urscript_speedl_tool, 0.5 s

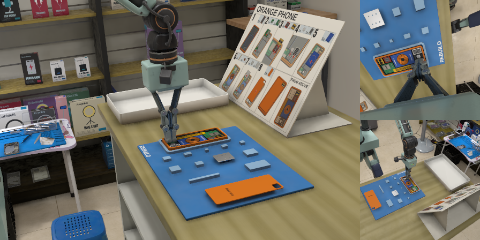R -53 435 1025, 0 100 1, -94 1 -33, 0. Camera 467, -2 36 93, 100 7 0

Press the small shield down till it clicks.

speedl(in_tool([0.001, 0.002, -0.023, 0.00, 0.00, 0.00]), a=5)
rq_move(255)
